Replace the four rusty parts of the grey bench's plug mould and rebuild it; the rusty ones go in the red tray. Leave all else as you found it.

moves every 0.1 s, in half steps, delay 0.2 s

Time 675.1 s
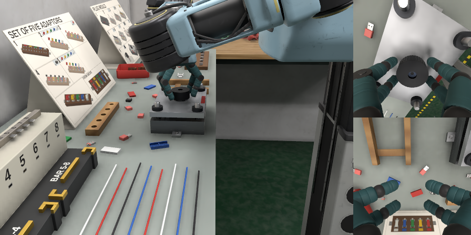C522 R483564537500600499490499400037t519474611i519526611m481526611r481474611e549505575 L500576480500600500584500554048t519532631i519468631m481468631r481532631e493528405

L503500497501420502500
hold
L502498499
hold
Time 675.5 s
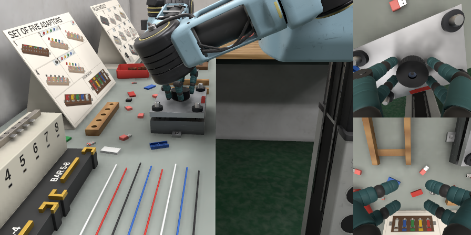C522 R483564537500600499490499400037t519474611i519526611m481526611r481474611e549505575 L500576480500600500542500591048t519532631i519468631m481468631r481532631e495532405

hold
Lt500499500i500502499m500502499r500499500
Lt500495499i500508498m500509498r500492499
Lt500495501i500505500m500505500r500496501
Lt500496500i500505500m500505500r500496500
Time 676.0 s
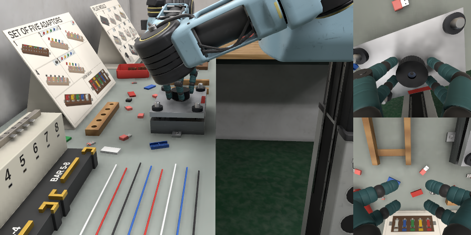C522 R483564537500600499490499400037t519474611i519526611m481526611r481474611e549505575 L500576480500600500542500591045t519531631i519470631m481470631r481531630e495532405

Lt500496501i500500501m500499501r500496501
Lt500495500i500499500
Lt500495499i500508499m500508499r500492499
L501500497t500484495i500526491m500527491r500476492
Lt500475489i500541480m500541480r500463481
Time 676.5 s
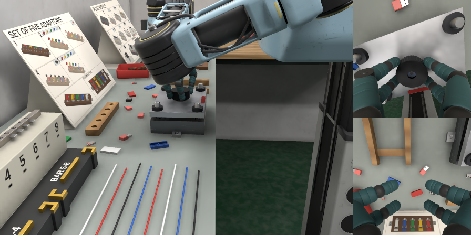C522 R483564538500600499490499400037t519474611i519526611m481526611r481474611e549505575 L501576481500600500542500591037t519525631i519472631m481472631r481526631e495532405

Lt500474488i500541478m500541478r500461479
L501500497500508500500t499476490i500537482m500537481r500464482
L501498497500548500500t499479491i500534483m500535483r500466483e491482499
L501498497500594500500t498480492i500533484m500534484r500467484
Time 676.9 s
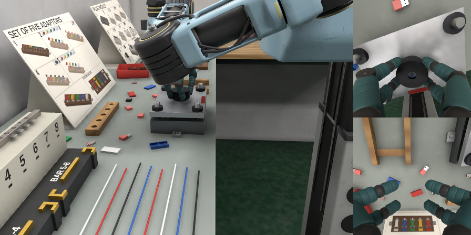C522 R483564537500600499490499400037t519474611i519526611m481526611r481474611e549505575 L500576480500600500543501590030t520523630i519476630m481476631r481524631e495532405

L501498497500630500500i500533485
L501498497499644498500m500533485r500468485
L501498497499648498500t499479492i500533484m500534484r500467484
L501498497499648498500i500534484m500535483r500466484e488470498
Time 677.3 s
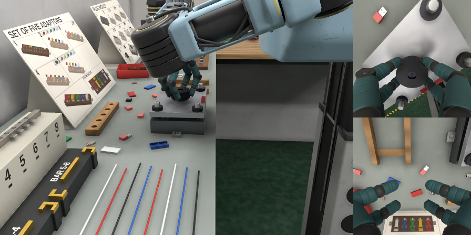C522 R483564537500600499490499400037t519474611i519526611m481526611r481474611e549505575 L500576480500600499588501548031t519523630i519476630m481475631r481524631e493528405

L501498497502648499500
L501498497502648499500
L501498497499650498500
L501498497499650498500e493472503
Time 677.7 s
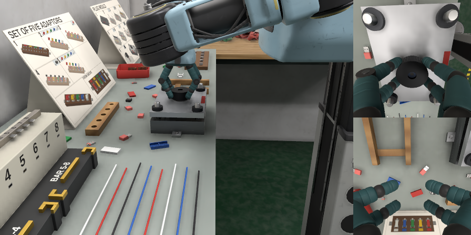C522 R483564537500600499490499400037t519474611i519526611m481526611r481474611e549505575 L500576480500600500593500465031t520523630i519476630m481476631r481524631e491523404

L501498497499650498500
L501498497500648500500
L501498497500648500500
L501498497498648501500
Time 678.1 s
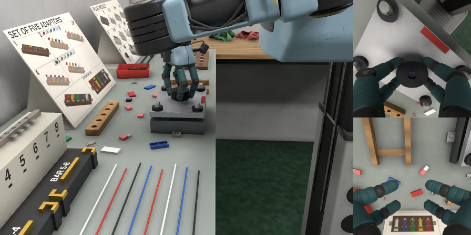C522 R483564537500600499490499400037t519474611i519526611m481526611r481474611e549505575 L500576480500600500533500406031t520523630i519476630m481476631r481524631e490519404

L501498497497650499500e496476506
L500498500497650499500
L502498499499650498500
L502498499500648500500
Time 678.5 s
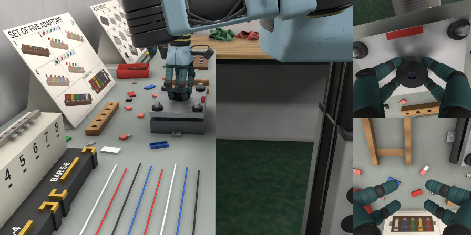C522 R483564537500600499490499400037t519474611i519526611m481526611r481474611e549505575 L501576480500600500450500414031t520523630i519476630m481476631r481524631e489516405

L502498499500648500500
L502498499498648501500e498480505
L502498499498650501500
L502498499500650500500i501534484m501535483r501466483
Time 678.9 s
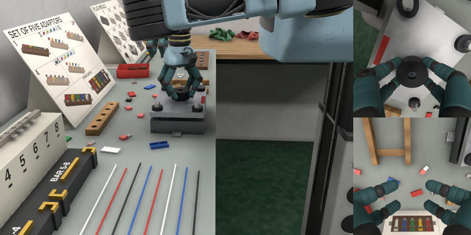C522 R483564537500600499490499400037t519474611i519526611m481526611r481474611e549505575 L500576480500600500402500482031t520523630i519476630m481476631r481524631e489513405

L502498499500650500500
L501498497500642500500
L501498497501600502500
L501498497501554502500
